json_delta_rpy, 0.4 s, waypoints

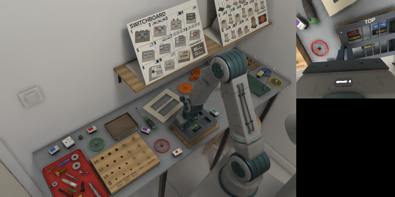R 438 -110 86, 20 -5 -98, -34 -94 -2, 8. Base. Camera 13 599 1182, 47 -49 -74, -72 -70 0

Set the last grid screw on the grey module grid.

{"arm": {"position": {"x": 0.1, "y": -0.3, "z": -10.5}, "grip": 0.00}, "base": {"forward": -0.1, "left": 0.0, "turn_left": 0.0}}
